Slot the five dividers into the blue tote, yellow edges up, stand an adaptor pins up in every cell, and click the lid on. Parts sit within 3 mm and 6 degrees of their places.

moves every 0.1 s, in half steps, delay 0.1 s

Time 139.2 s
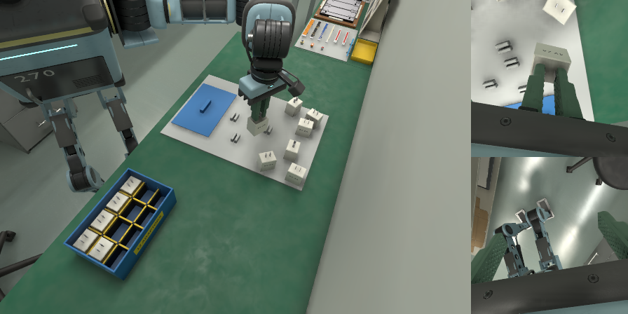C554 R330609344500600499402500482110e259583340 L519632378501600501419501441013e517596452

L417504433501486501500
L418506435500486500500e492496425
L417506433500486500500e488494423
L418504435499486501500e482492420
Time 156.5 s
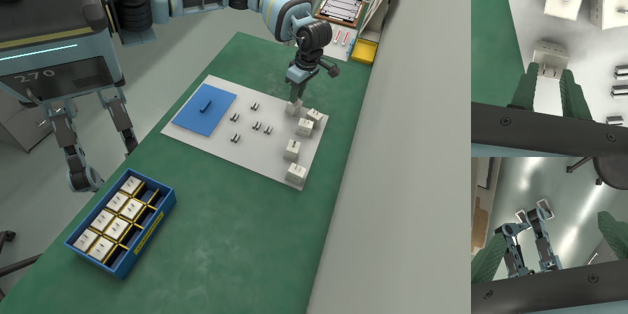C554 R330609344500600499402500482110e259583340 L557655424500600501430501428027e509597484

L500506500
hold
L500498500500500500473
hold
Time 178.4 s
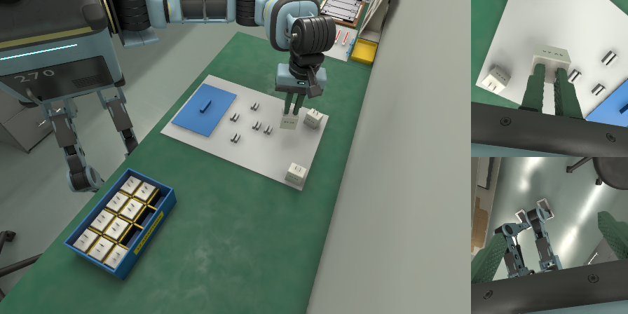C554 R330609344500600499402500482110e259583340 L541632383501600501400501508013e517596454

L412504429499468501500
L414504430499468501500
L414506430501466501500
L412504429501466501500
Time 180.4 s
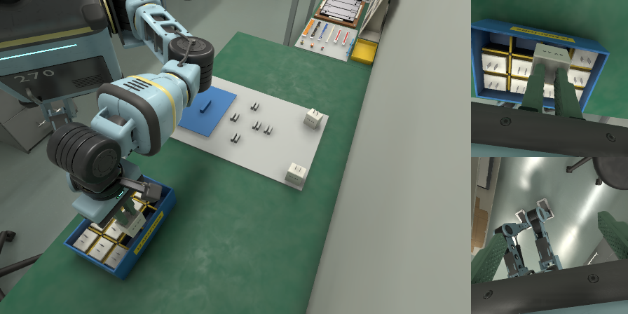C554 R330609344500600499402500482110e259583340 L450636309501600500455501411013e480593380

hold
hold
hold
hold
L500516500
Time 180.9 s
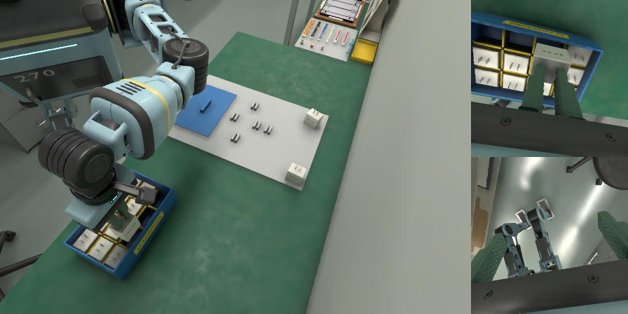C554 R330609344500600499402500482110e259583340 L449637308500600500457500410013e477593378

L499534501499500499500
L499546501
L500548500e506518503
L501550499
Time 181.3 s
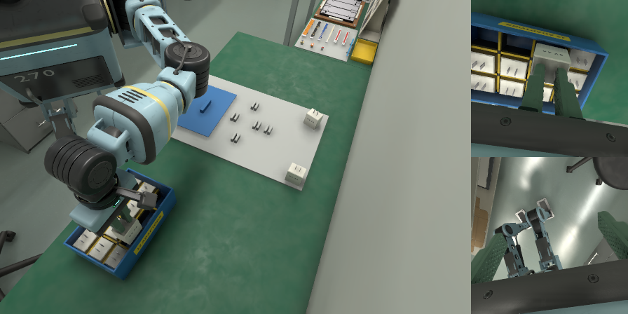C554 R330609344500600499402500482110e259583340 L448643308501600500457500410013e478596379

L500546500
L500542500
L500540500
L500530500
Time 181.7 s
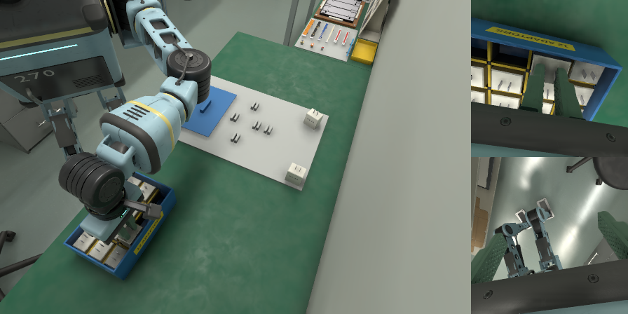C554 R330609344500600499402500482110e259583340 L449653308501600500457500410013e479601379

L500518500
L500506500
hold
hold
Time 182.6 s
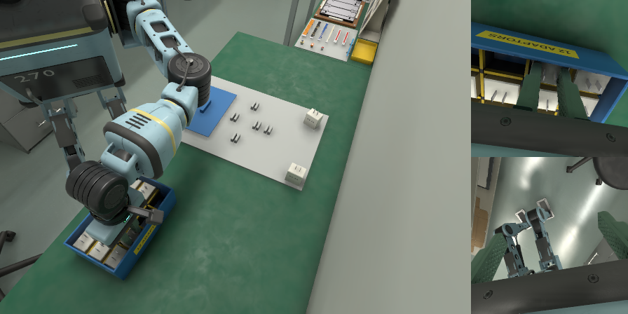C554 R330609344500600499402500482110e259583340 L449658308501600499457500410020e479603379

hold
L500478500
L501452501
L507428507500498500500
L518420516500494500507
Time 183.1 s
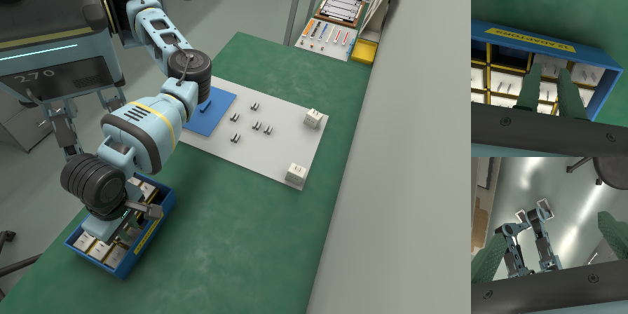C554 R330609344500600499402500482110e259583340 L449651308501600499457500410020e479601379

L543434536500486500500
L568458557500480500500
L582482568501476501500
L585494568501476501500
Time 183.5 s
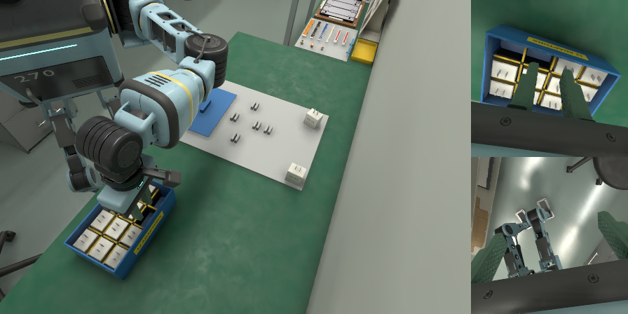C554 R330609344500600499402500482110e259583340 L460639317501600499468500405027e488595386

L583502570500476500500
L583502570500476500500
L582502568503476500500
L582504568503474500500e545498579
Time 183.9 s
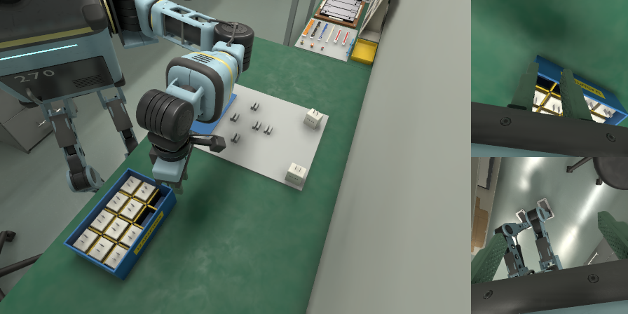C554 R330609344500600499402500482110e259583340 L478638332501600499486499401027e503596402

L582504568500474500500
L583502570500476500500
L583504570501476501500
L582502568501476501500
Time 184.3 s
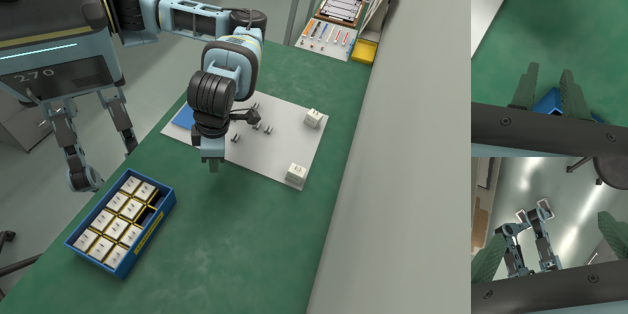C554 R330609344500600499402500482110e259583340 L496639348501600500505500400027e512596420

L582502568500476500500
L582502568500476500500
L583502570500474500500
L585502568501474499500
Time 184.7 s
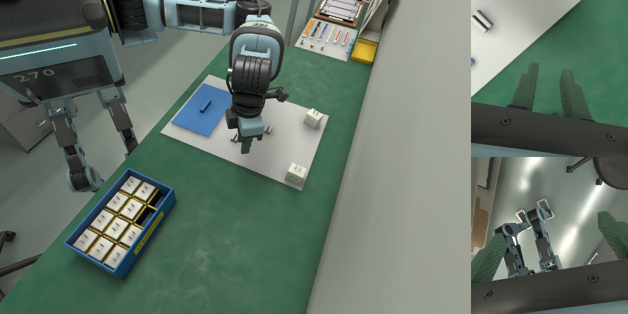C554 R330609344500600499402500482110e259583340 L514640362500600500523500403027e516597437

L583502567501476499500
L582502568500476500500
L583504570500476500500
L582504568500476500500
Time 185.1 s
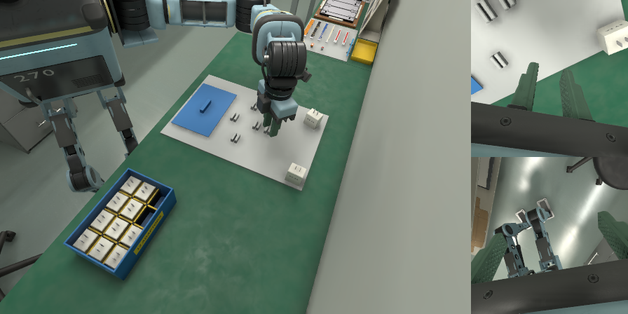C554 R330609344500600499402500482110e259583340 L532640378500600500541500409027e517598451

L582502568500474500500
L582502568500474500500
L583502570500476500500
L582502568500476500500
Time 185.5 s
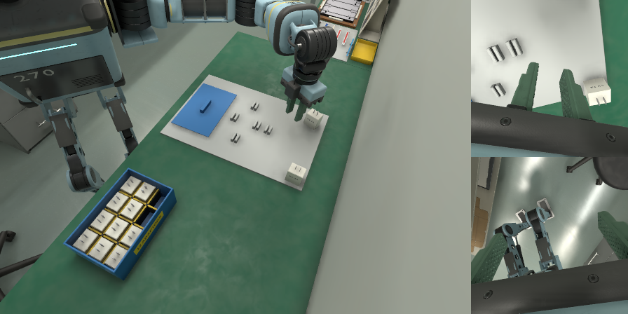C554 R330609344500600499402500482110e259583340 L550641393500600500558500418027e516598460

L579504565501476499500
L574504560501478499500
Re499500501 L557502545500484500500e500492500
L539500532500488500500
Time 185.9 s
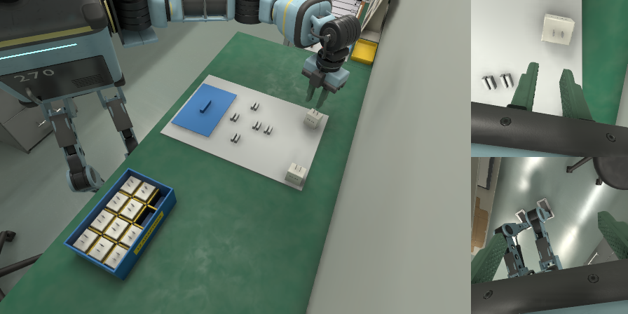C554 R330609344500600499402500482110e259583340 L567641407500600500571500429027e516598463

L519498515
hold
hold
hold
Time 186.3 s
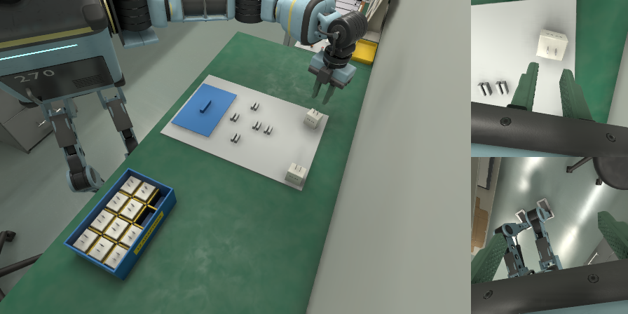C554 R330609344500600499402500482110e259583340 L571641409500600500573500432027e516597462

L503518503
L506538506
L506554506
L506558503
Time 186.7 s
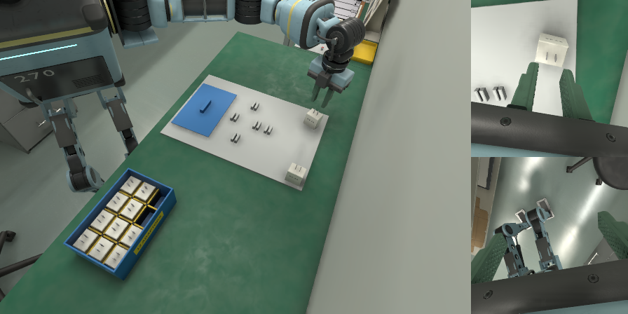C554 R330609344500600499402500482110e259583340 L571647410500600500573500432027e516598463

L504550502
L500536500
L500518500
L500506500
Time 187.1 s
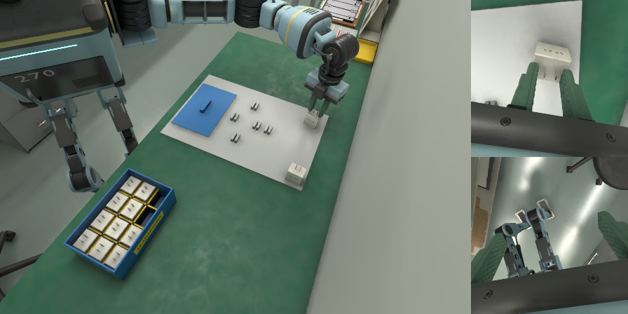C554 R330609344500600499402500482110e259583340 L572656410500600500573500432027e516600463

hold
hold
L500500500500500500473
hold
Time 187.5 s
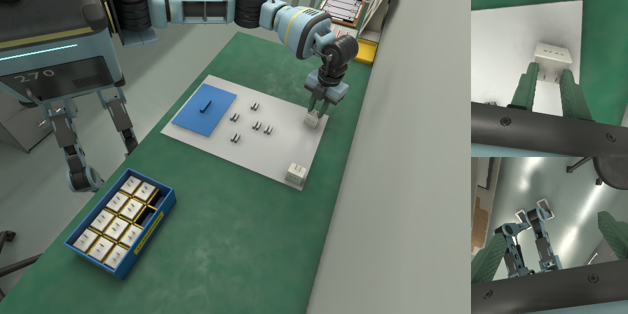C554 R330609344500600499402500482110e259583340 L572657410500600500573500432027e516601463

hold
hold
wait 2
L500478500
L500454500
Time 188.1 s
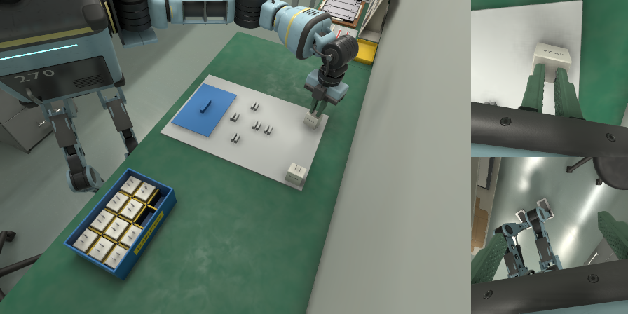C554 R330609344500600499402500482110e259583340 L572657410500600500573500432013e516601463

L500428500
L496410498
L478412485500506500500
L455428468501514499500
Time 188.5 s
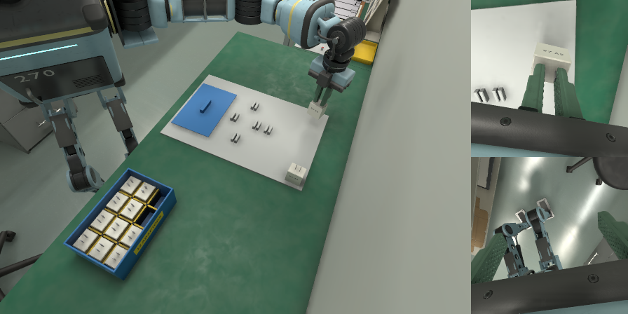C554 R330609344500600499402500482110e259583340 L572642410500600500573500432013e516598463

L437454452501520499500
L423478440501524501500
L417494436500526503500e503496492
L417502436499526501500e503496486
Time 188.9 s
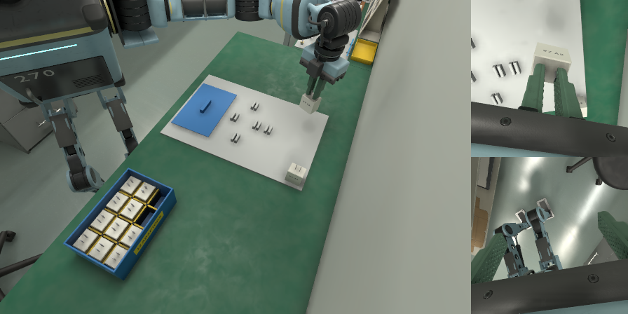C554 R330609344500600499402500482110e259583340 L559631400501600501563500422013e516596461

L417504436500526500500e503498480
L415506434500526500500e503500472
L415504434499526501500e504498466
L417504436500526503500
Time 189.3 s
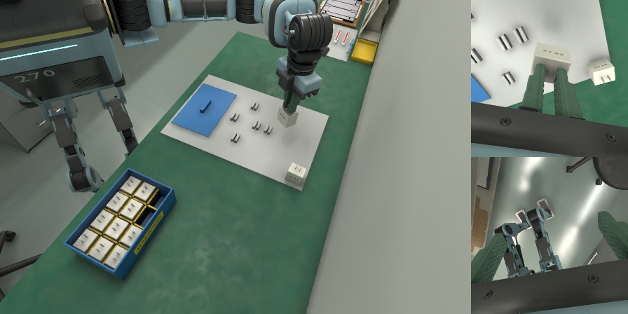C554 R330609344500600499402500482110e259583340 L541632386501600500547500412013e516596457

L418504437501526501500
L417504436500526500500
L417504436500524500500
L417504436500526500500
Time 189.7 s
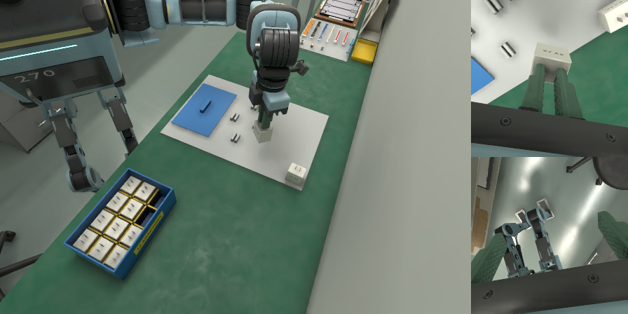C554 R330609344500600499402500482110e259583340 L522633372501600501528500404013e517596447

L417504436500526500500
L415504435499526501500e489494430
L417504436499526501500e485490429
L417502436500526500500
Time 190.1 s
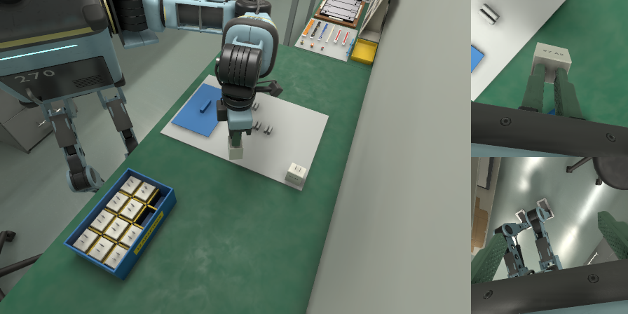C554 R330609344500600499402500482110e259583340 L504634358500600501509501400013e515595433

L417504436500526500500
L418506435500526500500
L418504435500524500500
L417504436500526500500
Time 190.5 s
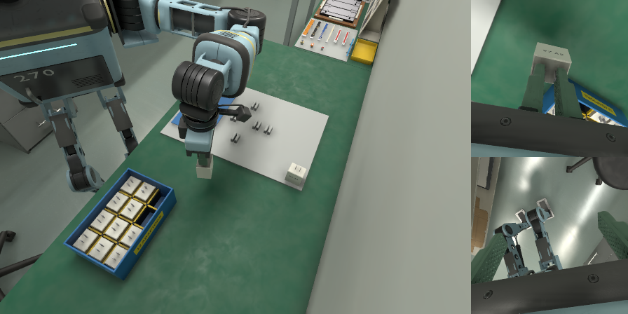C554 R330609344500600499402500482110e259582340 L486635344501600501490501401013e510595416

L415504437499526501500
L418504437499526501500
L422504439500524500500
L426504443499522499500
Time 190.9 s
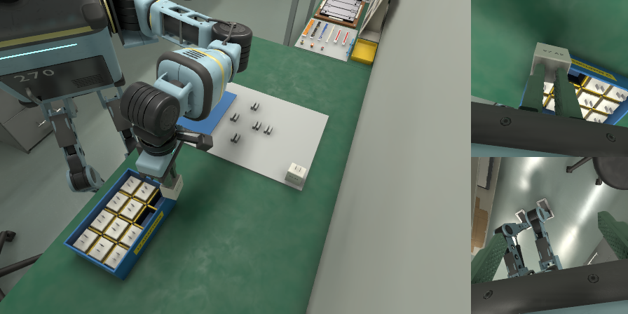C554 R330609344500600499402500482110e259582340 L468636330500600501470501404013e500595399

L442502456497518500500e459490457
L461500471499512501500
L483498485
hold
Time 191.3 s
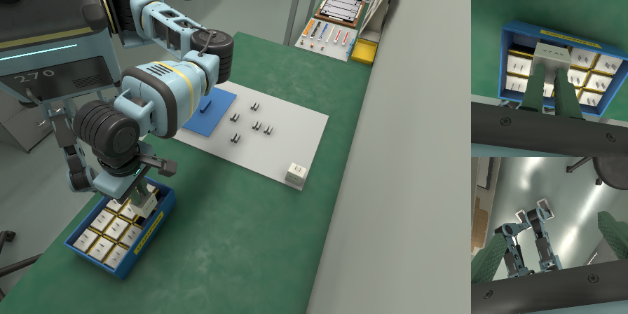C554 R330609344500600499402500482110e259583340 L455636321500600500458501409013e490593388

L500500500
hold
hold
hold
L500516500501502499500
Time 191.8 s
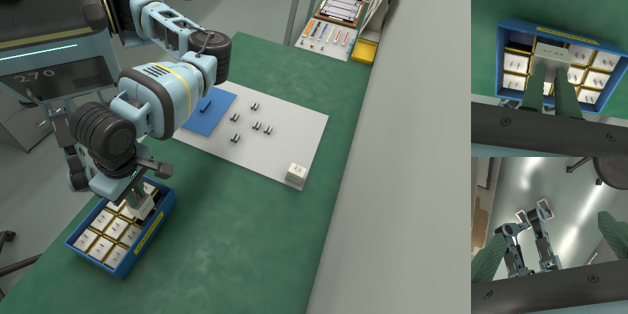C554 R330609344500600499402500482110e259583340 L454636320500600500458500409013e490593387

L500534500
L500548500
L501550501
L500550500
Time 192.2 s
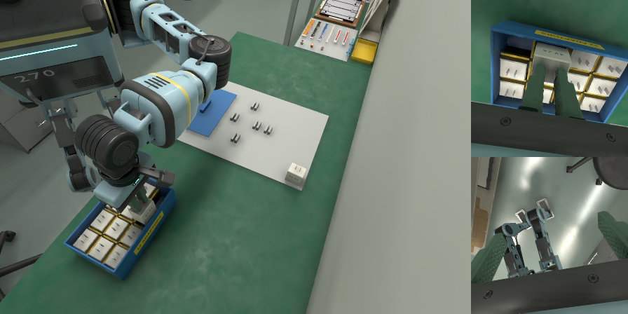C554 R330609344500600499402500482110e259583340 L454644320501600501457501410013e490597387

L501544499
L500542500
L500540500
L500532500
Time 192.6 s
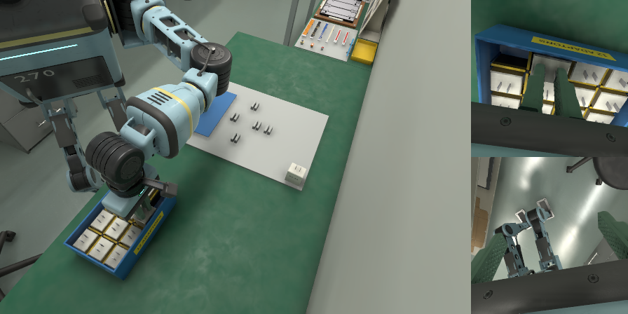C554 R330609344500600499402500482110e259583340 L454654320501600501457501410013e490602388

L500518500
L500508500
hold
hold
L500502500500500500510
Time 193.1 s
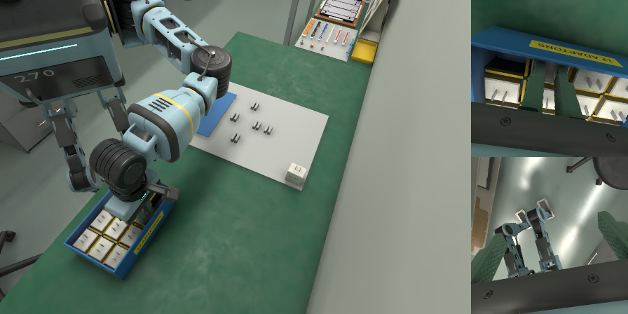C554 R330609344500600499402500482110e259583340 L454657320501600501457501410013e490604388

L500502500500500500507
hold
hold
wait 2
L500478500
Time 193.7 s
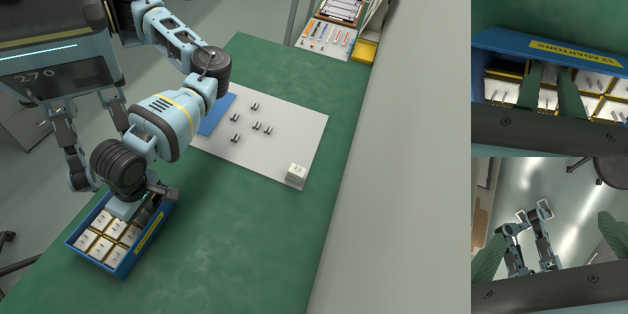C554 R330609344500600499402500482110e259583340 L454658320501600501457501410020e490604388

L501454501
L508428503500504500500
L520416509501510501507
L543434517500520500500
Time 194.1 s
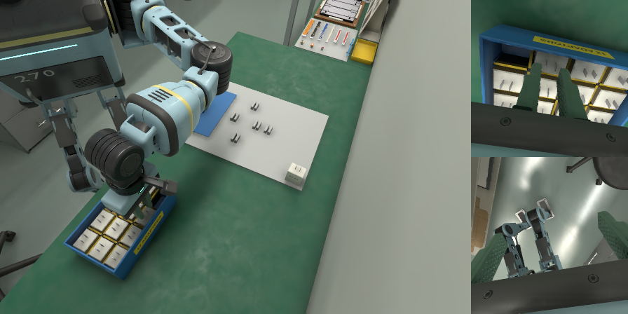C554 R330609344500600499402500482110e259583340 L455649320501600501456501410020e490600388

L566464525500532500500
L576486530501536501500
L577496531501536501500
L576504530500538500500
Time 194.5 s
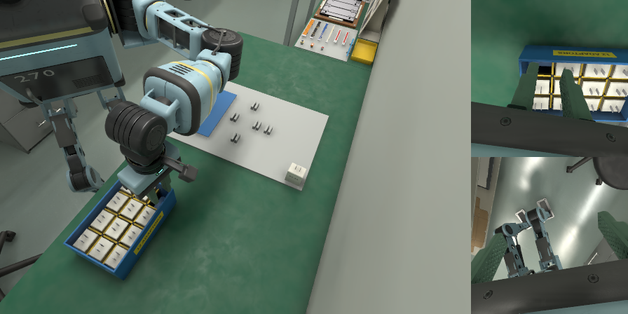C554 R330609344500600499402500482110e259583340 L467639325500600501438501421027e497596395

L576504530500538500500
L576504530500536500500
L576504530500536500500
L577506529500538500500
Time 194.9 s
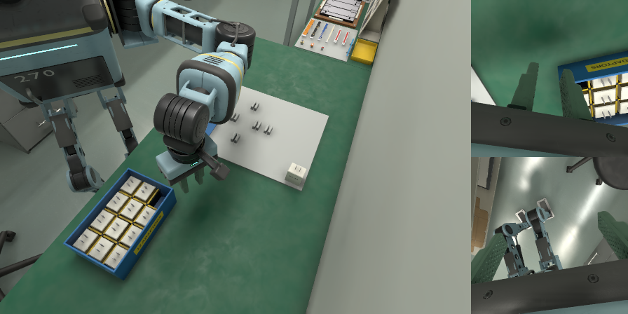C554 R330609344500600499402500482110e259583340 L484639332500600501419501442027e504597405

L577504529500538500500e522496540
L579504530499538499500e520494539
L577504531499536499500
L576506530500536500500
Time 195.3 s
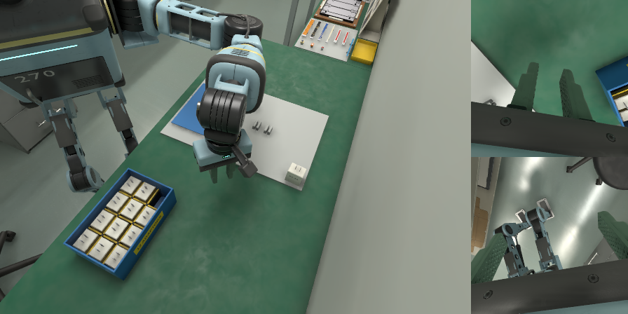C554 R330609344500600499402500482110e259583340 L501641338500600501406500467027e509596414

L576506530500538500500
L576504530500538500500
L576504530500538500500
L579504530500538500500
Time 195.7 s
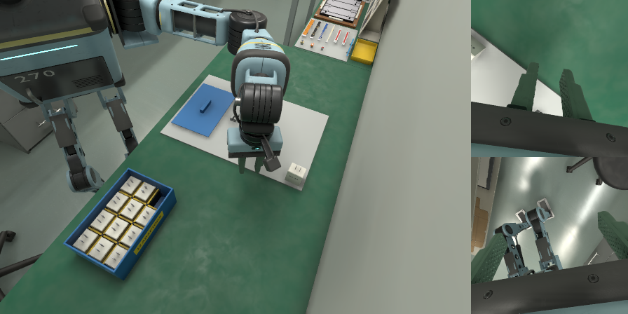C554 R330609344500600499402500482110e259583340 L517642345500600501400500494027e512597421

L577504529500536500500
L576504530499536499500
L574504528499538499500
L574504528500536500500
